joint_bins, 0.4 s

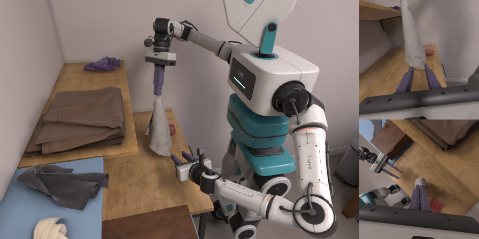R joints 108 42 -84 105 -73 88 28, 452 -118 1132, 13 24 -96, 62 -78 -11, 2. L joints 33 60 -69 113 -52 23 -81, 388 43 906, 21 -91 -35, -98 -22 0, 38. Torso joints 403. Base. Camera 546 756 1575, -18 -81 -55, -98 20 3

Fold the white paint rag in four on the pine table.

124 127 134 129 126 132 73 0 128 128 128 128 128 128 128 76 128 128 128 128
